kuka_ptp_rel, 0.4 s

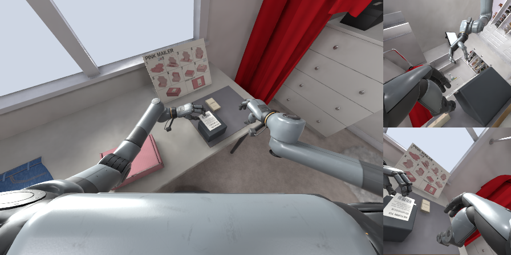R joints -11 84 -28 137 -6 -39 81, 481 -245 194, 34 5 -94, 93 15 34, 51, tips 16 13 124, 27 81 125, 6 81 125, -16 81 121. L joints 24 12 -17 67 113 -65 -94, 553 -50 89, 10 -82 -57, -8 56 -82, 31, tips 17 -23 124, 26 -71 124, 6 -71 124, -13 -40 67. Torso joints 668. Base. Camera 119 0 668, 52 0 -85, 0 -100 0

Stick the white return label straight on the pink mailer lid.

L: PTP_REL {A1 -0.03, A2 0.00, A3 0.01, A4 0.05, A5 -0.02, A6 0.00, A7 0.02}
L: GRIP(18.4)
L: SET_thumb({thumb_x 0.1, thumb_y -4.5, thumb_z 0.0})
L: SET_index({index_x -0.4, index_y 4.6, index_z 0.0})
L: SET_middle({middle_x 0.0, middle_y 6.0, middle_z 0.0})
